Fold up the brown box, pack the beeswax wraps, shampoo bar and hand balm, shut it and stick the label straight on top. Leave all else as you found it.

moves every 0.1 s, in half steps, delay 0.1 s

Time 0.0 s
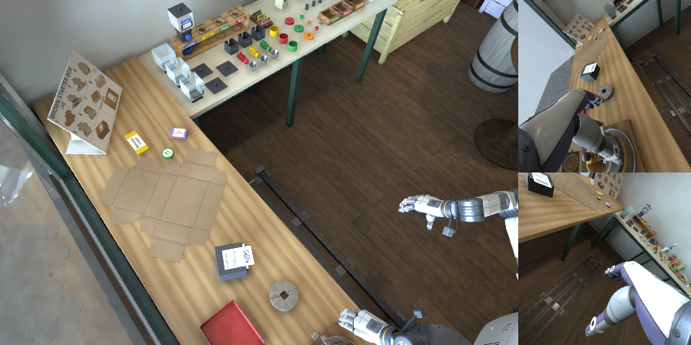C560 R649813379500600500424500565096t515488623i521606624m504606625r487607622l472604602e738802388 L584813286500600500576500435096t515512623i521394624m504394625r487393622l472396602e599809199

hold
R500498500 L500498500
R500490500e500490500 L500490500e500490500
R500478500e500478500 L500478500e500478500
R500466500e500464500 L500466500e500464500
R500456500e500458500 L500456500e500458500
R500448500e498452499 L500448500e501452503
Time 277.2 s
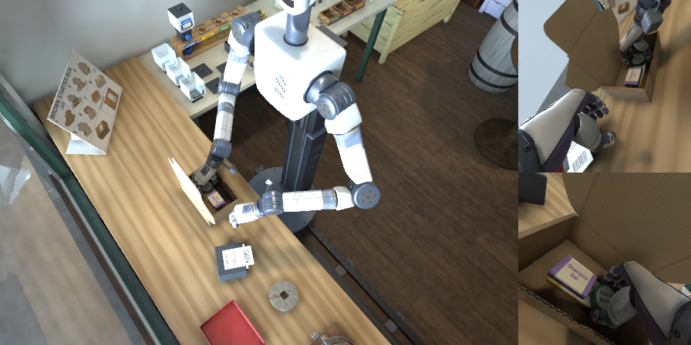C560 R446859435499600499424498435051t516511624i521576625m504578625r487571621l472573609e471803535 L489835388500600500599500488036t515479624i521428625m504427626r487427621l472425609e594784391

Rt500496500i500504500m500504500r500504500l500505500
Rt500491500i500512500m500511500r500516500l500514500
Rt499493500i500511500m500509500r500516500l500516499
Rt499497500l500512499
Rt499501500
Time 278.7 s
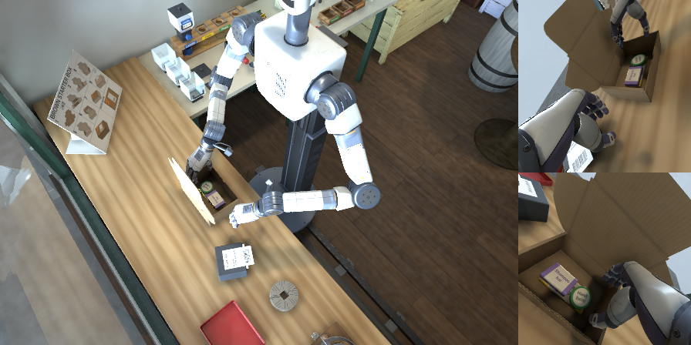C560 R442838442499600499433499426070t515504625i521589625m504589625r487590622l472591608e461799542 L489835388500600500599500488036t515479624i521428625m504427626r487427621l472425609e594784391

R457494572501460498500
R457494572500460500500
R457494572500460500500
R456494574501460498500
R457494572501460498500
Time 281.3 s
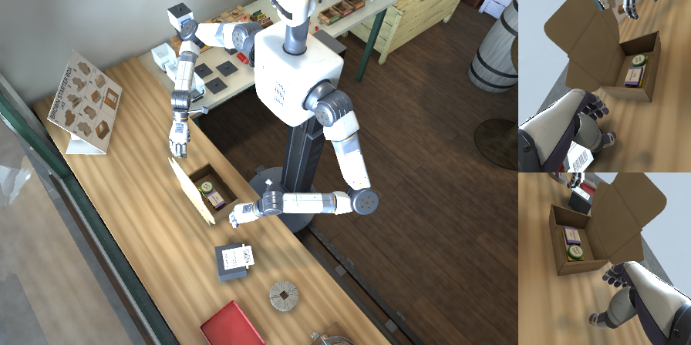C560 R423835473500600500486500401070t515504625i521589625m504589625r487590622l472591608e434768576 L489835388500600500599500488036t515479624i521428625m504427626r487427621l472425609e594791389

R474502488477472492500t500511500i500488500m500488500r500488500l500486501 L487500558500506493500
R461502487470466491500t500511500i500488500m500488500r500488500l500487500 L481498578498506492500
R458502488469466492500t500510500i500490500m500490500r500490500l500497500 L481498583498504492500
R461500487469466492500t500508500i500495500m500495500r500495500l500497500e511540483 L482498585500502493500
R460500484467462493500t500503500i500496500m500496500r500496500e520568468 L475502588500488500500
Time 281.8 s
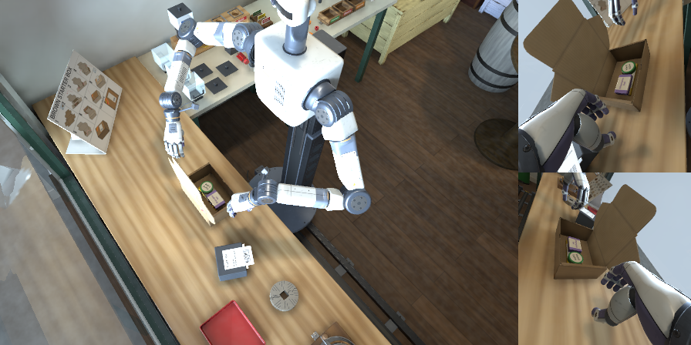C560 R417835470507598484506484401046t515516625i521576625m504576625r487577622l472577609e432765575 L486835401505600499599495485036t515479624i521428625m504427626r487427621l472425609e588797392

R460502482463458491500t500499500i500499500m500499500 L464504591498466511500
R452500479460454492500t500505499i500495499m500497499 L458506589498448518500
R452500479460454489500t500502500i500499500m500499500 L456504581498440522500
R451502473463458491500 L460514567496442521500
R449504465469462492500m500501500 L468528555495450518500
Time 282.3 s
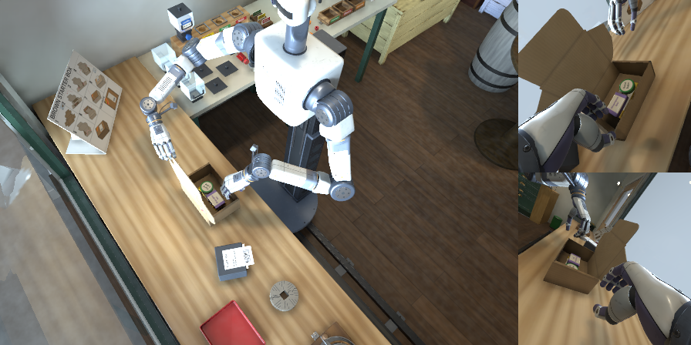C560 R407835465525588460536453419034t515522624i521570625m504572625r487573622l472575609e434782561 L477835422497600499599503515036t515479624i521428625m504427626r487427621l472425609e581810415

R454502457477470495500i500501500 L477542540496464514500t500492500i500507500m500509500r500508500l500508500e500514590
R470500443486482496500 L489554521499480509500t500498500i500501500m500501500r500506500l500506500e507504542
R493502436 L497562505t501489498i500505499m500503499r500505500l500505500
R521502437 L501562498t500496500i500504500m500506499r500504500l500505500
R535500451 L502552501t500497500i500503500m500505500r500504500l500505500
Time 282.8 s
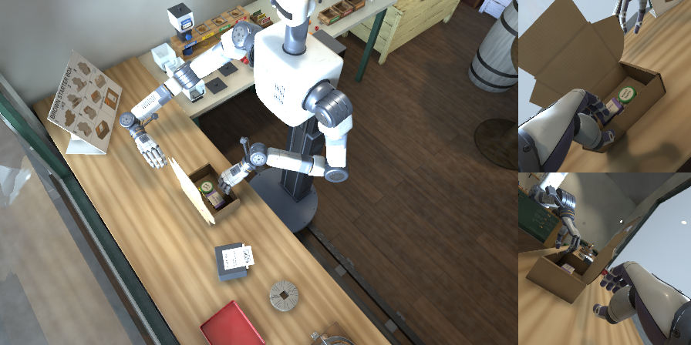C560 R399834452539578451548437439036t515521625i521572625m504573625r487573622l472575609e427785532 L471846431487599495590514541028t515474624i521431625m504430625r487433621l472431609e582814434

R528500475 L502528501t499500501i500502501m500504500r500504500l500505500
Lt499498500i500504500m500504500r500505500l500506500
Lt500497500m500505500r500504500l500506500
Lt500496500i500505500r500504500l500506500
Lt500496500i500504500m500505500r500505500l500506500
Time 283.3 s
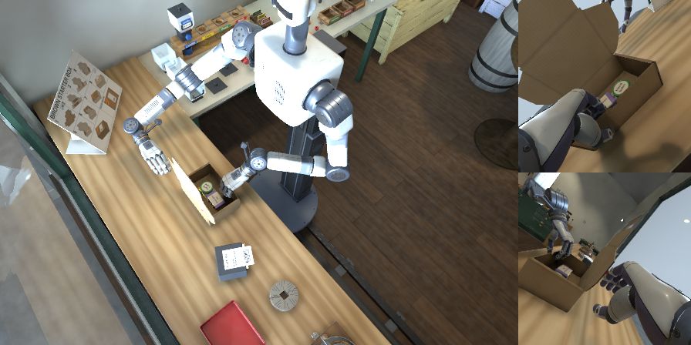C560 R404835446538579451548438438036t515521625i521572625m504573625r487573622l472575609e429787531 L471853431487599495590514540016t515469624i521437625m504439625r487440621l472439609e583813435

Lt500496500i500504500m500505500l500506500
Lt500496500i500505500m500505500r500505500
Lt500496500i501500500m500505500r500505500
Lt500496500i500499500m500505500r500505500
Lt500496500m500502500r500503500
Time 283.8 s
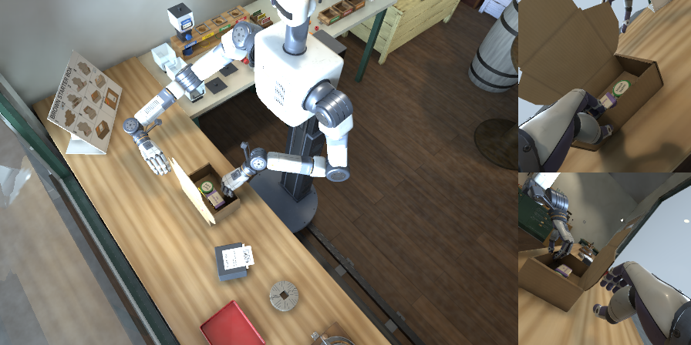C560 R404835446538579451548438438036t515521625i521572625m504573625r487573622l472575609e429787531 L471853431487599495590514540005t515463624i521442626m504445625r487446622l472447609e583813435

Lt500496500m500500499
Lt500496500
Lt501489496i500507498m501505498r500501500l500501500
Lt502479490i499513495m501509496
Lt504472484i499517493m501512495r500502500
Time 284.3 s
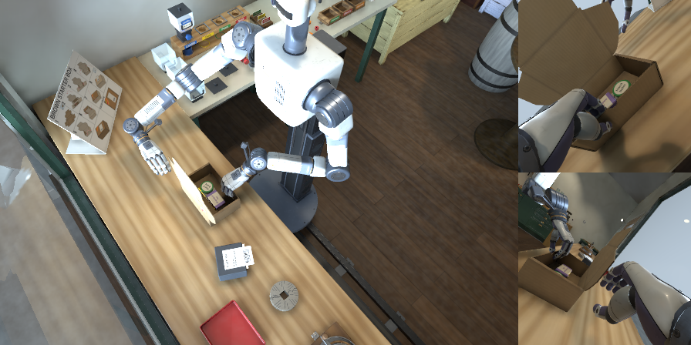C560 R404835446538579451548438438036t515521625i521572625m504573625r487573622l472575609e429787531 L472853431487599495591514540000t516458624i521442625m504446626r487449622l472447609e583813435

Lr501505498
Lt503474486r501506497
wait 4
L498498499
hold
hold
L500498500
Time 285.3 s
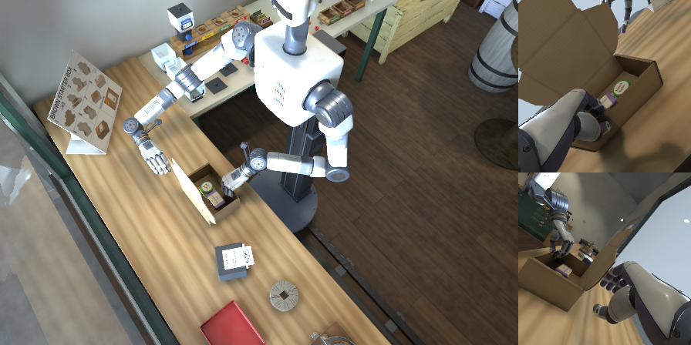C560 R404835446538579451548438438036t515521625i521572625m504573625r487573622l472575609e429787531 L471853431487599495591514540000t516457623i521444625m504448625r487451621l472448609e582813434

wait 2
L500506500
L500516500
R515500510 L501516498
R538500522e514508556 L503514499
R555502530500504500500 Lt501474487
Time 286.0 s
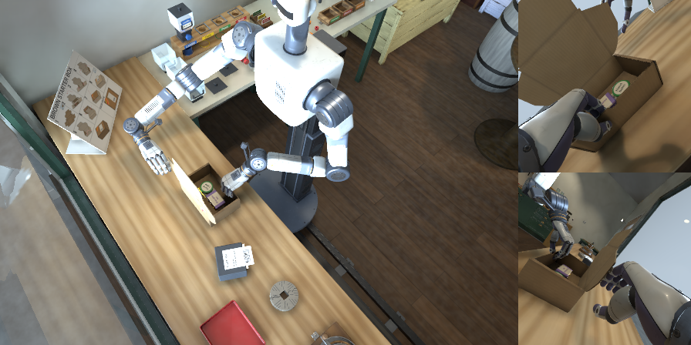C560 R405834446538579451548438438036t515521625i521572625m504573625r487573622l472575609e429787532 L471853431486599495590515540000t516457623i521444624m504448625r487451621l472448609e582813435

R563502528500510500500
R570500516500524500500
R575498500500538500500i500502501
R569494484500552500500i500504501
R563492471498560499500i501505501e560504581
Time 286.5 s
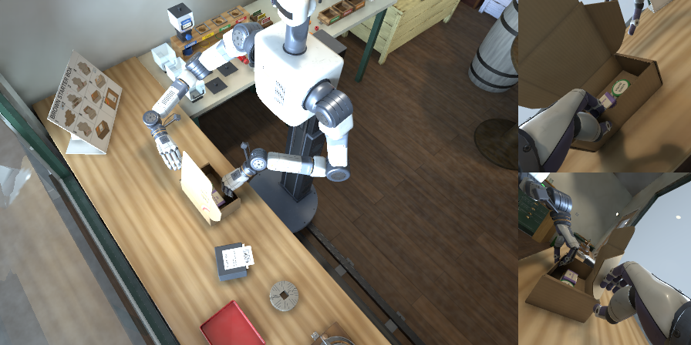C560 R420834451529579447539439431035t515521625i521569625m504573625r487573622l472575609e439791555 L471853431486599495591515540000t516457623i521444624m504448625r487451621l472448609e583813435

R552490462498566499500i501506501
R547494456500566500500
R532492464500550500500m501502501
R516492479497526501500 L503514502
Ri500499500m501502501
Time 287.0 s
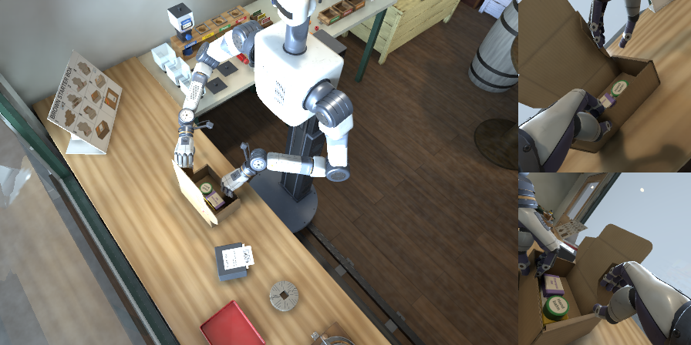C560 R431833443500579439500439421037t515521625i521574626m504571625r487573622l472575609e447789568 L471853431486599495590515540000t516457623i521443625m504448625r487452621l472448609e582813434

Rm500502501
Ri500498500m500502501
hold
Ri500499499m500503500
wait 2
L498500499500500500500
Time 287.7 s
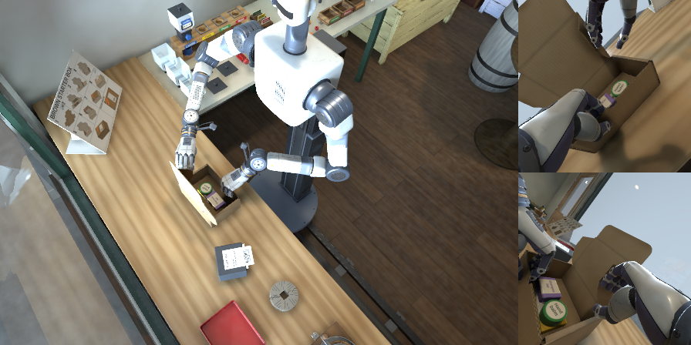C560 R431832442498579438497438421036t515521625i521572625m504572625r487573622l472575609e446789568 L471853431486599494590515540000t516457623i521443625m504448625r487452621l472448609e582813435

hold
hold
hold
L502502501
Lt500477489i500513495
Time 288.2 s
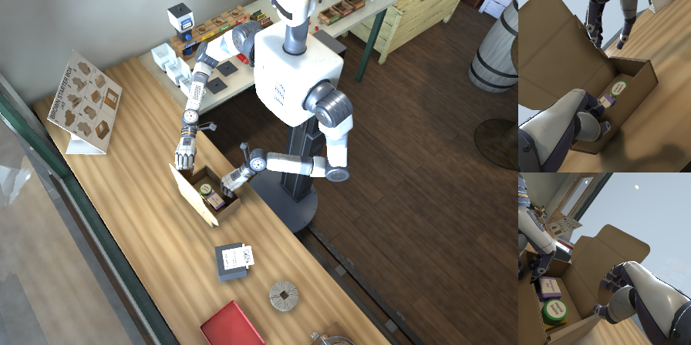C560 R431832442498579438497438421037t515521625i521572625m504573625r487573622l472575609e446789568 L471853430486599494590515540000t516457623i521443625m504448625r487452620l472448609e582813435

Lt500489496i500506498m500504498r500501500
Lt500501500i500499500m500499500r500499500
Lt500502500i499498500m500497500r500497500l500497500
Lt500504500i500496500m500496500r500497499l500495500
Lt499515500i500487500m500487500r500484501l500485500
Rm500500501 Lt499523501i500481500m500482500r500480501l499481500
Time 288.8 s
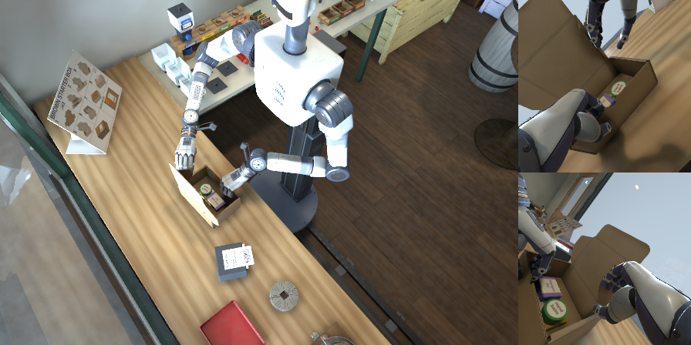C560 R431832442498579438497438421037t515521625i521572625m504573625r487573622l472575609e446789568 L471853431486599494590515540002t516460623i521440625m504445625r487450620l473446609e582813435

Lt499519501i500484500m500486500l500481500
Rm500499500 Li500495500m500489500r501490500l500488500
Ri500501501m500499499 Lr500492500
hold
hold
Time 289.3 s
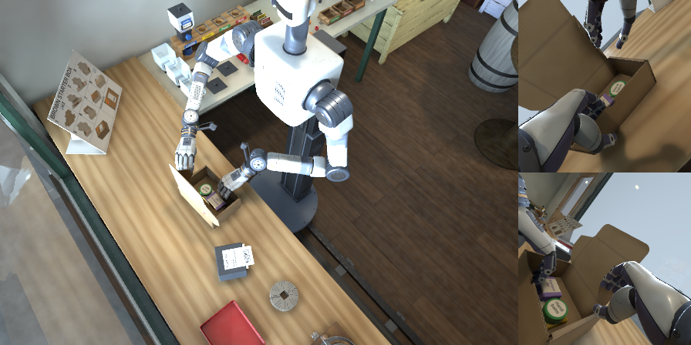C560 R431832442498579438497438421036t515521625i521572625m504573626r487573622l472575609e446789568 L471853431486599494590515540041t515481624i521424625m504426625r488428621l472423610e582813435

hold
hold
hold
L500478500501498498500
Ri500502500 L501446498501494498500t500497500i500502500m500502500r500502500
L506418487500500500500t500495500m500501500l500502500
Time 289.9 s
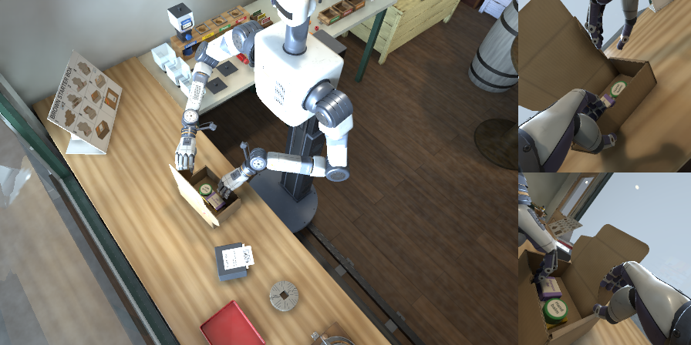C560 R431832442498579438497438421036t515521625i521572626m504573625r487573622l472575609e446789568 L471850431487599495590514541042t515482624i521425625m504425625r487425621l472423610e582813435

L514408474500508500500t500498500i500501500m500501500r500501500l500499500
L514430474500510500500t500495499i500502500m500501500r500501500l500502500
Re513510499 L509468486500506500500t500501500i500501500m500502500
L502494497
R507502519500486500500 L512498477499516502500m500501500
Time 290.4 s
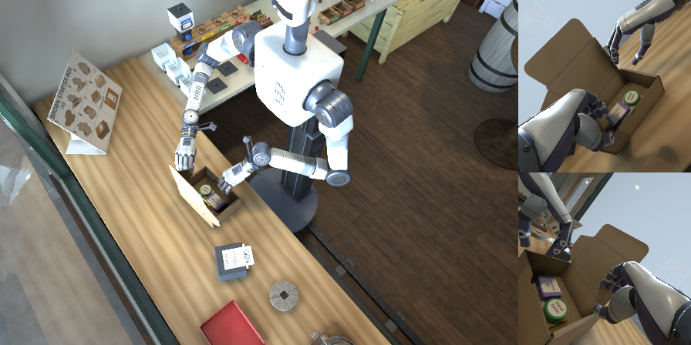C560 R431832442498579438497438421037t515521625i521573626m504573625r487573622l472575609e447789568 L473835427486599495592514537035t515477624i521428625m504427625r487427621l472425610e582813430

R520502548498464499500 L534494443500540504500
R538502560502462497500 L552490410498560506500
R557502545513482494500i500499500 L560486398500568507500
R554504522520504494500 L548486412503556507500
R535504508517514496500 L527492439503536507500
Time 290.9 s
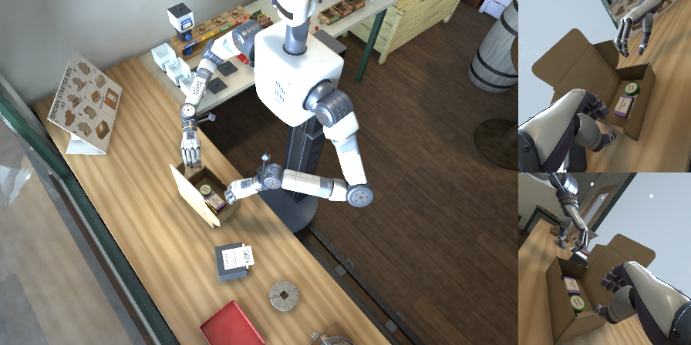C560 R440833452511582444510443419037t515521625i521573626m504573625r487573622l472575609e453790573 L483833410482598501598518498036t515479624i521428625m504428625r487427621l472425610e595799400

R516504501511514498500e466470505 L510498466503522507500e511434434
R511502498508514498500e479484499 L503498476501518506500e501444446
R515498491507512497500e502506497 L505498473502516504500e497446448
R517496487507514497500e534530498 L506500471502516504500
R516500489508514498500e561550496 L506502471502516504500
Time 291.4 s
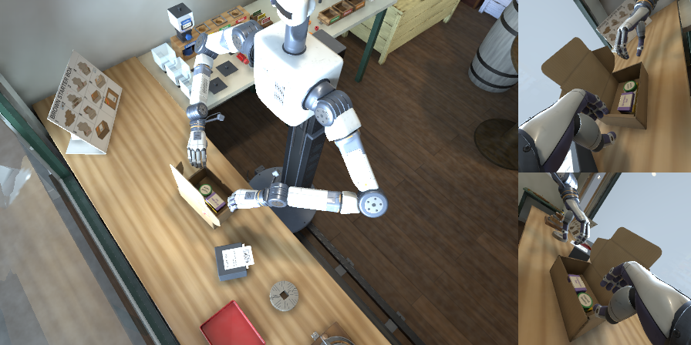C560 R445833452507586450499450414037t515521625i521573626m504573625r487573622l472575609e446783576 L485832402478597506595523480036t515479624i521428625m504428625r487427621l472425610e599780380

R511502493510516499500e574554495 L504500474502516504500
R513502494510518499500e585560485 L500500469503518507500
R515504491513522499500 L492502460505522510500e487482483
R520504487515526498500 L486504451509524513500e485508498
R521502485518526497500 L483504452510526514500e481536514
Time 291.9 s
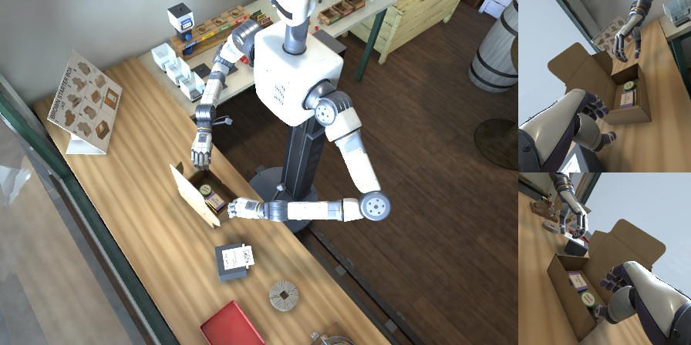C560 R448834450501590457485458411037t515521625i521573626m504573625r487573622l472575609e465797573 L485832394474596513589529466036t515479624i521428625m504428625r487427621l472425610e597771373

R524504484518530497500 L483506449511528516500e471556524
R529504480523536498500 L472508435512536522500e442570528
R537508476528544497500e633546402 L462510422516542527500
R535514475527542495500e602530410 L456508420518542528500
R527524479523534498500e559516436 L459510427514536523500
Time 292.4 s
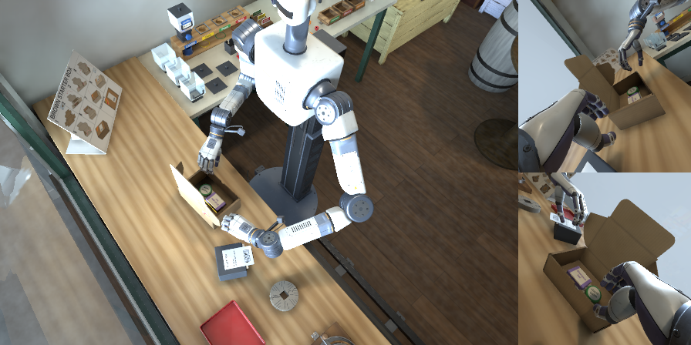C560 R456836446494597476456476413037t515521625i521573626m504573625r487573622l472575609e494810556 L478833378464587533569549447036t515479624i521428625m504428625r487427621l472425610e585784377

R521532485518528497500t500502500i500498500m500499500r500498500l500499500e534510453 L459510434512532519500
R514540490512520500500t500511500i500488500m500488500r500489500l500488500e505506477 L449506454509524513500
R508552495t500509498i500495499m500498500r500494500l500493500e471502505 L430504472505514508500
R500560500502502501500t500505500i500494500m500496500r500495500l500496500e450498523 L427502506
R498560503t500504500i500495500m500495500r500495500l500495500e459498519 L439502540
